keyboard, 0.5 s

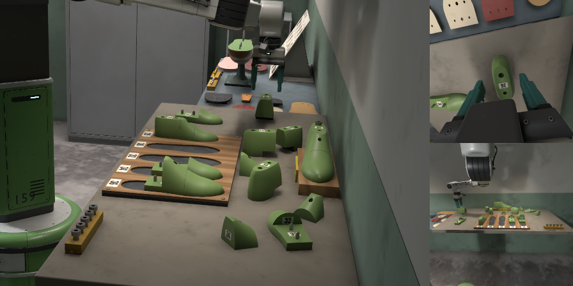R 184 466 2042, 0 100 0, 99 0 -10, 69. Base. Camera 566, 2 31 95, 100 -5 0

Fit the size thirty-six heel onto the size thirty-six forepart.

> d1 f40 w1
